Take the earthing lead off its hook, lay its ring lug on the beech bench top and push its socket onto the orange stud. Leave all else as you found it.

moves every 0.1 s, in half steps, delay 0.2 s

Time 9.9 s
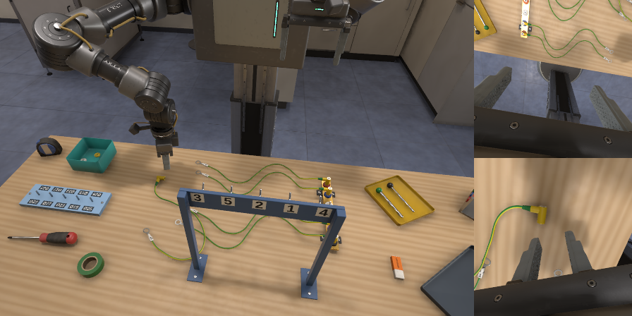C544 R441670416492600498476500597034e395567417 L542573406500600500402500520110e605494408

hold
hold
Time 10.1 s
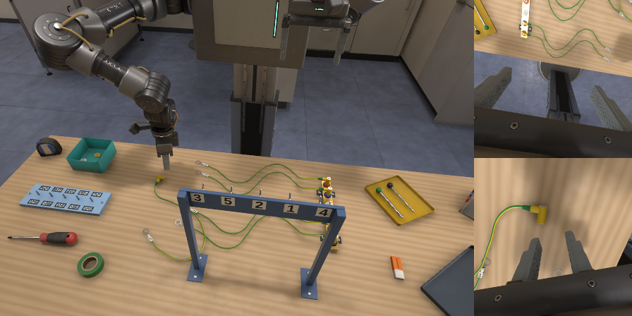C544 R441670416492600498476500597034e395567417 L542573406500600500402500520110e605494408

hold
hold
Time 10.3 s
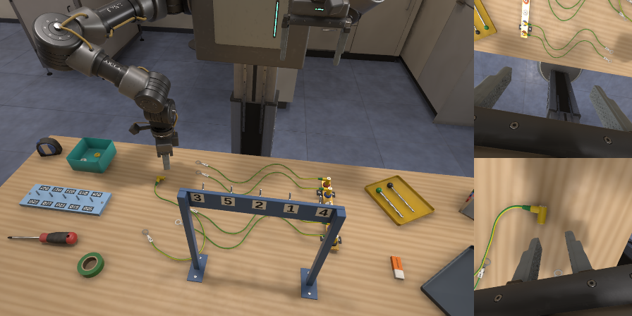C544 R441670416492600498476500597034e395567417 L542573406500600500402500520110e605494408

hold
hold
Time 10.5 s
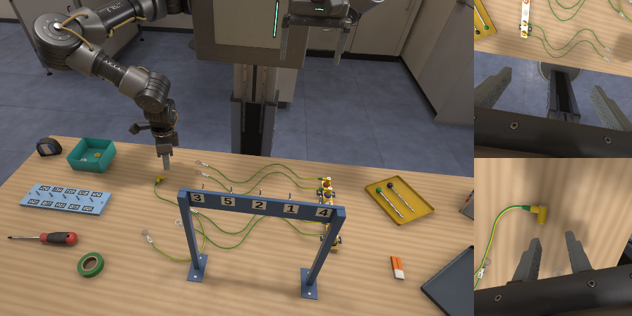C544 R441670416492600498476500597034e395567417 L542573406500600500402500520110e605494408

hold
hold
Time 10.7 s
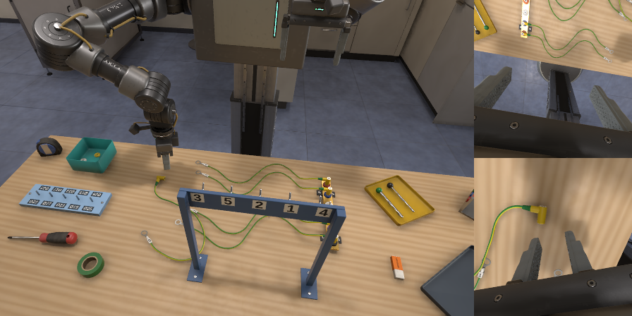C544 R441670416492600498476500597034e395567417 L542573406500600500402500520110e605494408

hold
hold
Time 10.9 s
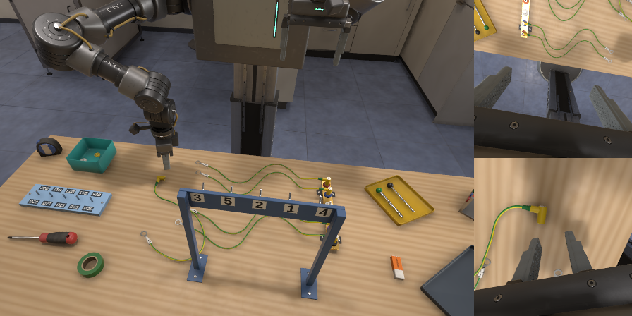C544 R441670416492600498476500597034e395567417 L542573406500600500402500520110e605494408

hold
hold
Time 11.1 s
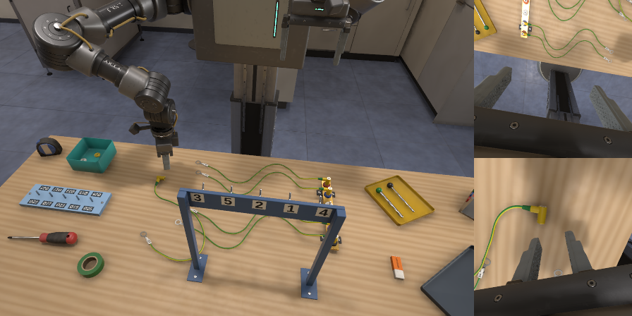C544 R441670416492600498476500597034e395567417 L542573406500600500402500520110e605494408

hold
hold
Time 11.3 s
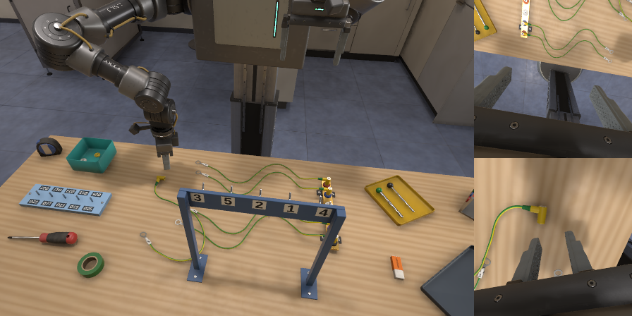C544 R441670416492600498476500597034e395567417 L542573406500600500402500520110e605494408

hold
hold
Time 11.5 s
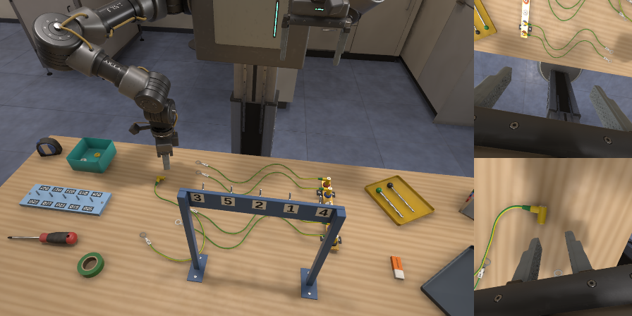C544 R441670416492600498476500597034e395567417 L542573406500600500402500520110e605494408

R497502497500518500500
R493504492499542497500e493498506
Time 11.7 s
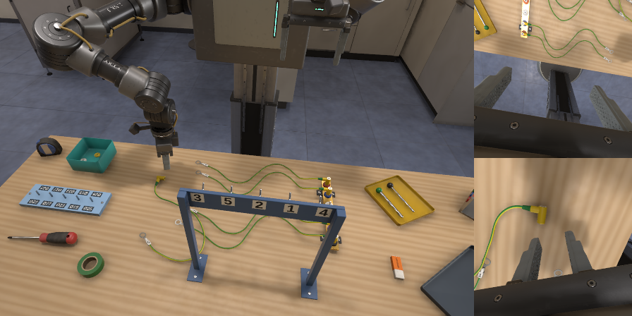C544 R441670416492600498476500597034e395567417 L542573406500600500402500520110e605494408

R490506489499566497500
R487506485497582497500
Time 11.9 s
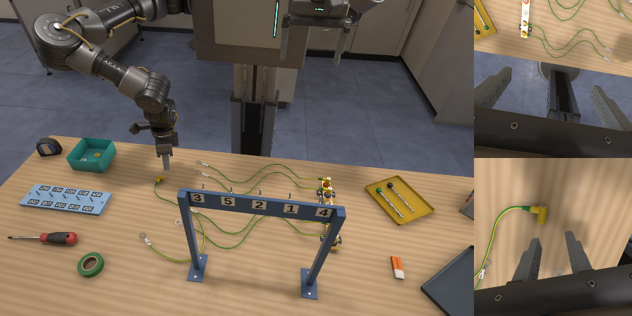C544 R441670416492600498477500597034e395567417 L542573406500600500402500520110e605494408

R486508483500590496500
R486508483500590496500
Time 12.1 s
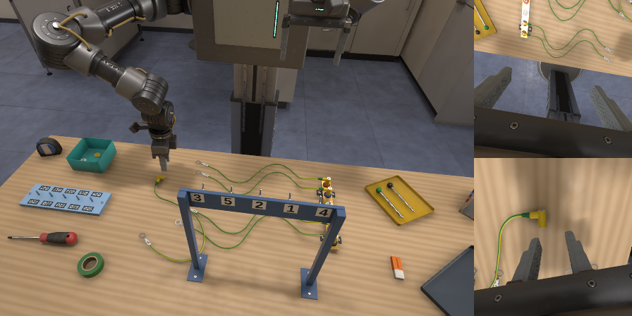C544 R439671415493600500502501600034e394567418 L542573406500600500402500520110e605494408

R485508484501590498500
R487506485501590498500e488508512
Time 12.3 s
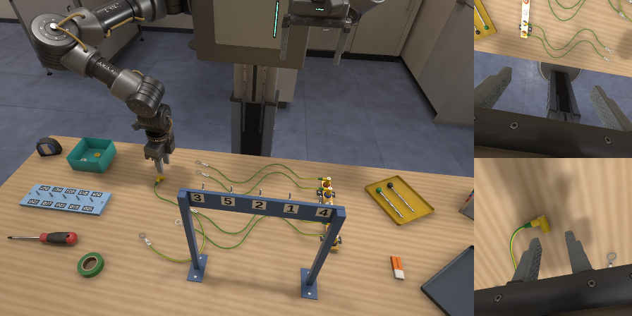C544 R438671414494600501526501596034e391569420 L542573406500600500402500520110e605494408

R486506483502592501500
R486508483502590501500
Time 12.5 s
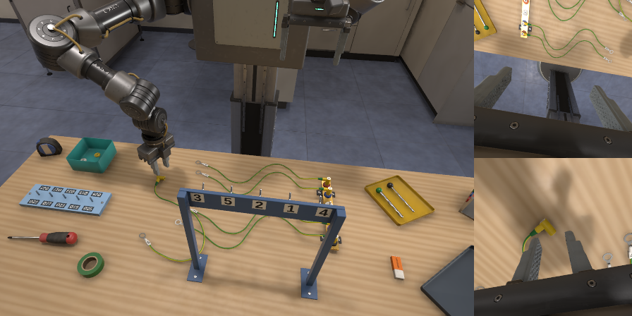C544 R436672412496600503562500578034e390570421 L541573406500600500402500520110e605494408

R488508483504590502500
R487510485504588502491
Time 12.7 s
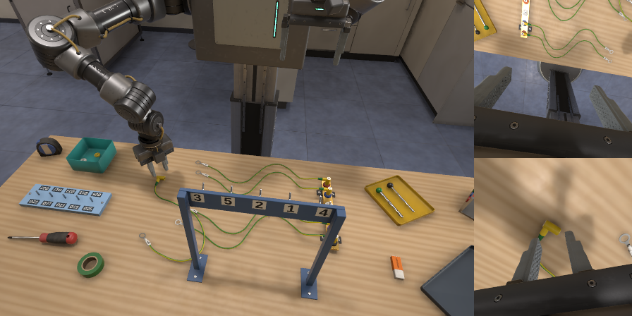C544 R435673410498600505585499553034e388570423 L542573406500600500402500520110e605494408

R489524486504570502500
R493538492502548501500
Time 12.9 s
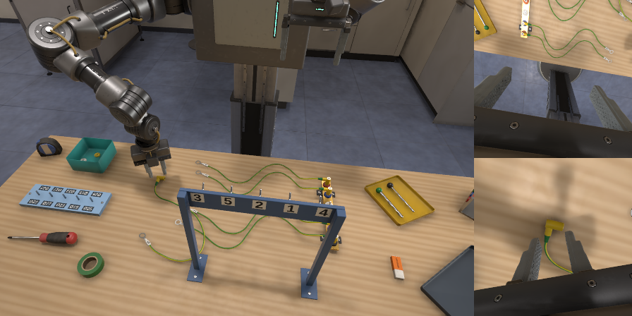C544 R434674408499600507597499523034e387572424 L542573406500600500402500520110e605494408

R497544497502526501500
R500538500
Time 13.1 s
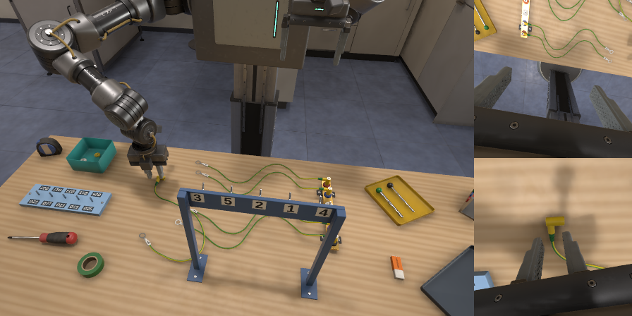C544 R432676407501600508600500496025e386575425 L542573406500600500402500520110e605494408

R500522500e505510498
R500508500498498499475e503500497
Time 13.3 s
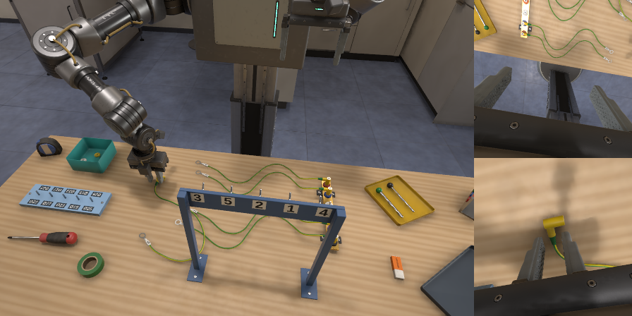C544 R432679406501600509599500486025e387578425 L542573406500600500402500520110e605494408

hold
hold
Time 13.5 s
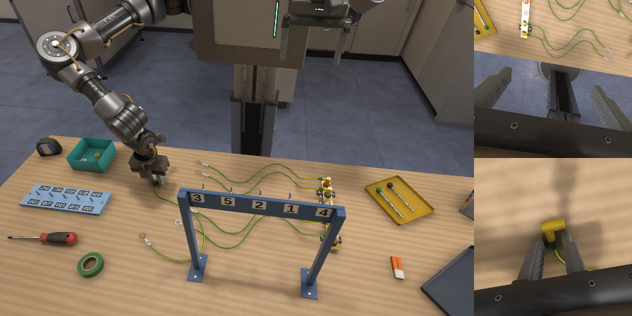C544 R432683406501600509599500484025e388580425 L542573406500600500402500520110e605494408

hold
hold
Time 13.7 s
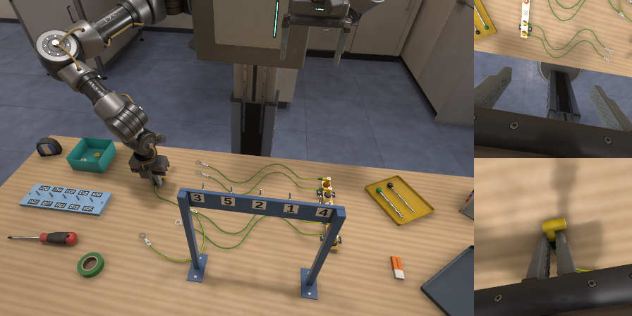C544 R432684406502600509599500485010e388579425 L542573406500600500402500520110e605494408

hold
hold
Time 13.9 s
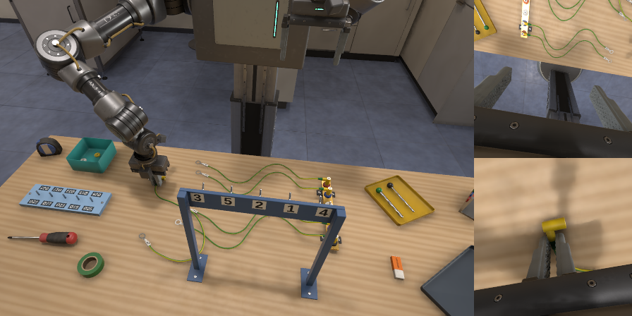C544 R432684406502600509599500485010e388579425 L542573406500600500402500520110e605494408

hold
hold
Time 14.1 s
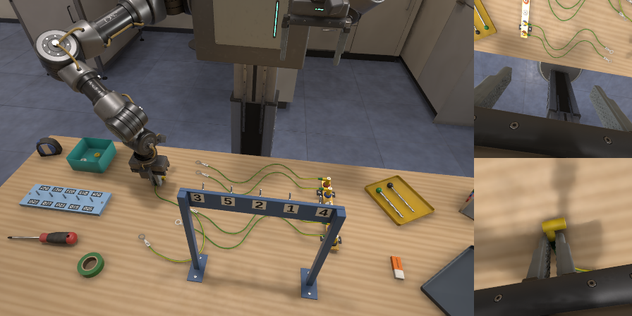C544 R432684406502600509599500485010e388579425 L542573406500600500402500520110e605494408

hold
hold
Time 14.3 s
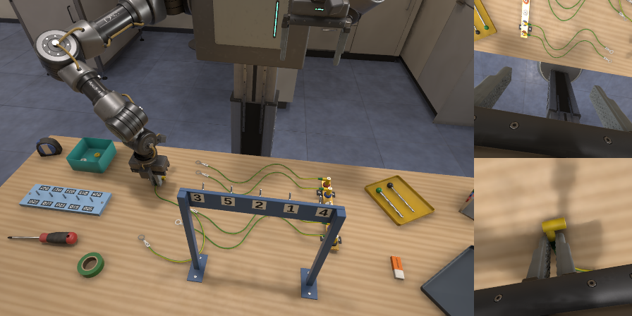C544 R432684406502600509599500485010e388579425 L542573406500600500402500520110e605494408

hold
hold
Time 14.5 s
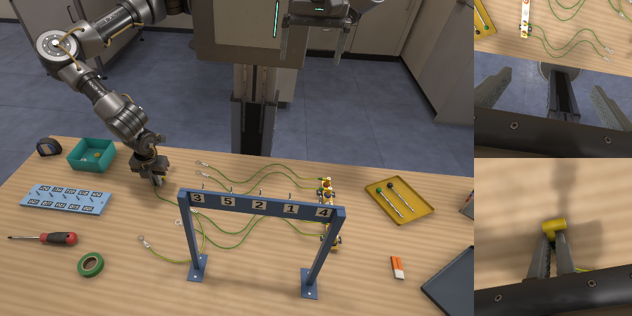C544 R432684406502600509599500485010e388579425 L542573406500600500402500520110e605494408

hold
hold
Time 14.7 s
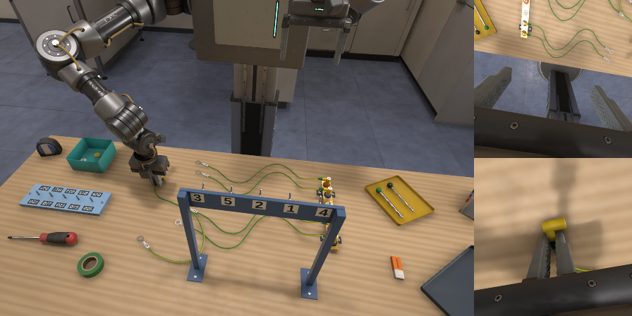C544 R432684406502600509599500485010e388579425 L542573406500600500402500520110e605494408

hold
R502476501502510496500
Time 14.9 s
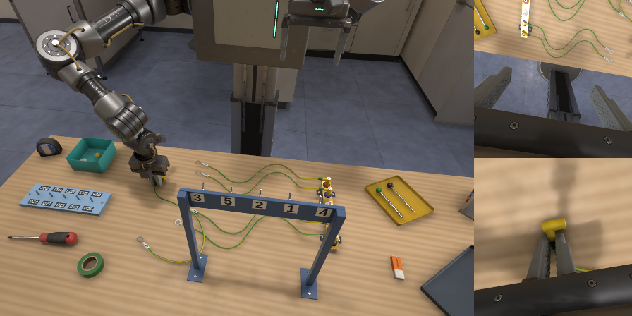C544 R432684406502600509599500485010e388579425 L542573406500600500402500520110e605494408

R502448501504522491500
R504420502508532488500
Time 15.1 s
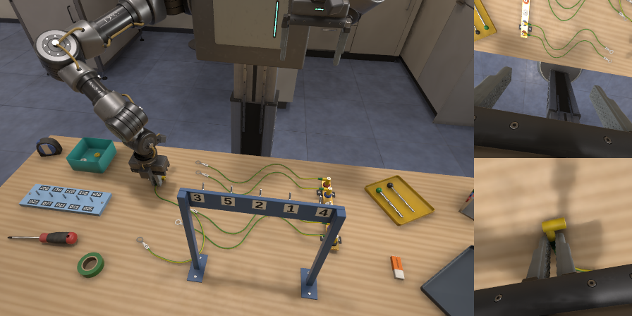C544 R432684406502600509599500485010e388579425 L542573406500600500402500520110e605494408

R505402502511538485500 L499502502500498500460
R513396501514542482500 L496514498497494501460
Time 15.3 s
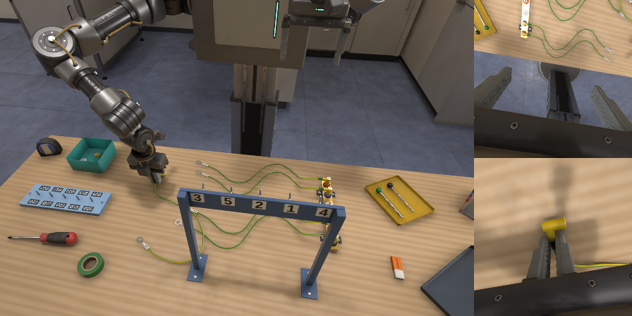C544 R432679406505599510597497478010e385577427 L542573405500600500402500520110e605494408

R522402499517544481500 L493530492495488502460
R541418497522550481500e487470509 L488548483492480503460
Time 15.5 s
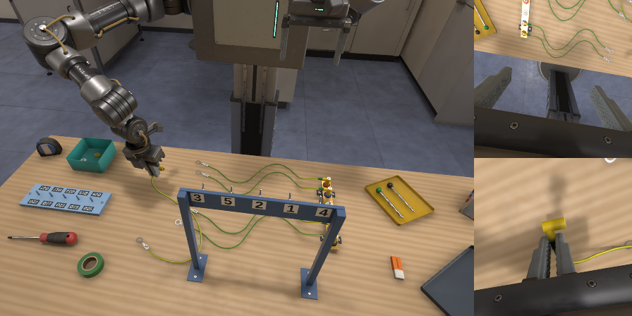C544 R433669406512599512593493464010e381571429 L541574406500600500402500519110e605494408

R563436491527556479500e500482500 L485560480489474504460
R587456487532562477500 L486566478489472506465
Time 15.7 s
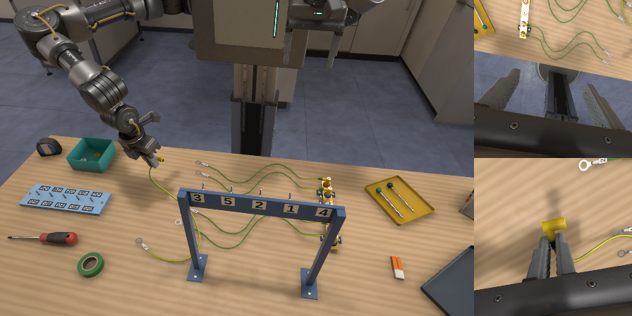C544 R435658407520597514586490450010e378567432 L541576405499600498401499515081e604495406

R609470483539566476500 L485566480488472508500
R620482482546564477500 L485566480488472508500
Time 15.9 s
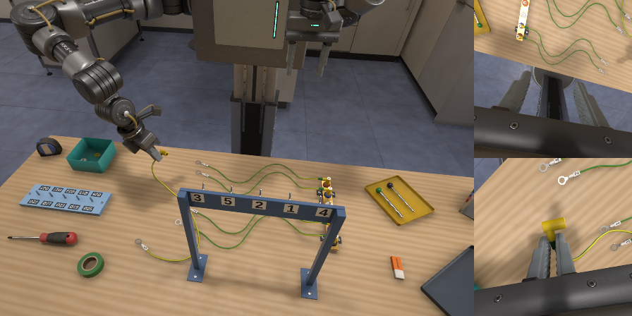C544 R441651406530594518573489433010e378565432 L539583403498600495400499506053e601497403

R625486481549564478500 L482566481488472508500e459528464
R625486481551560479500 L483566479490472508500e456532465
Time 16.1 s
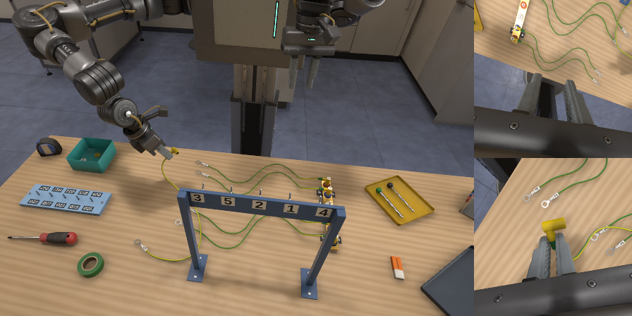C544 R452648404542588522555494416010e380568430 L538590401497599490400496496032e598501399

R625486480556558479500 L482566481490472508500e455536464
R625484480559554481500 L484566482489472510500
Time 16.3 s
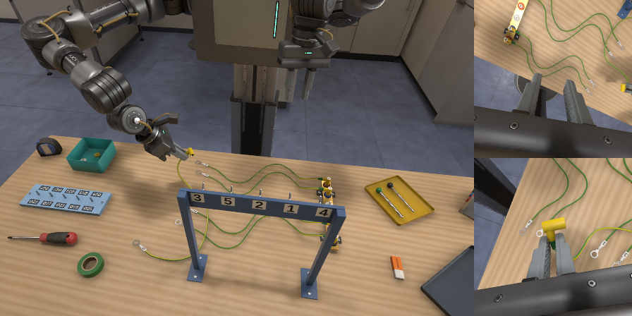C544 R465646402554580526534507406010e384573427 L536597399496599486401493486032e594504395

R625484481563550482500 L485566480489472510500
R623484481566546484500 L485564480491472511500
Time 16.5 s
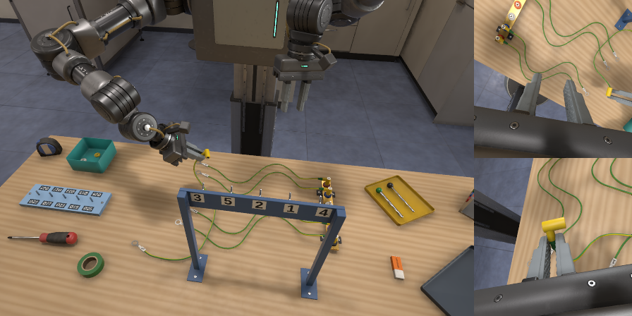C544 R478645400565570528516524404010e389580424 L534604397494598482403490476032e589508391

R624484479569540483500 L485564480491474511500
R624484479573536484500 L484564482489474510500
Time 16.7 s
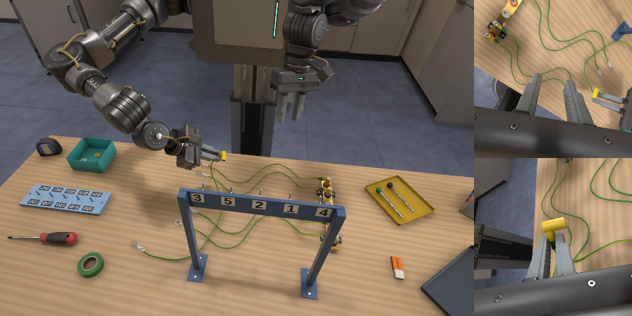C544 R487643399572562530504539408010e395587422 L533609395493597478406486469032e584513387

R618484481573532484500 L484564482490474513500e452554476
R597488484560524488500 L487552485491478511500
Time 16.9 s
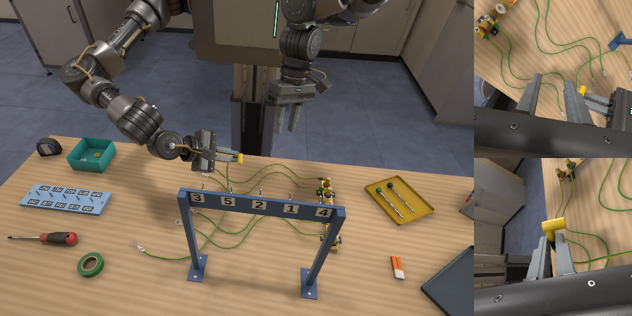C544 R503641396582547532492566425010e403595420 L531617392492596474411481458032e580519384

R568490489543516491500 L492536490494484508500
R537494495524508495500 L495518496
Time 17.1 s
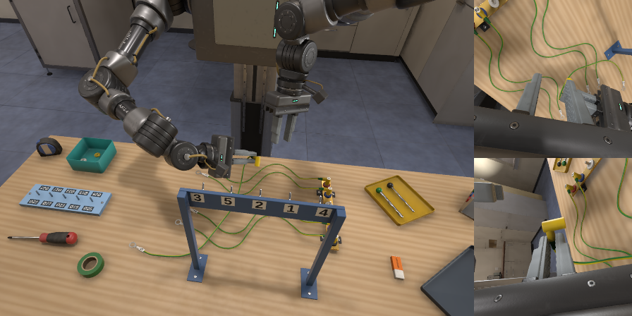C544 R516640394588533533489584447010e412603418 L529624390490595469417475451032e574525381

L498506499
R502500501
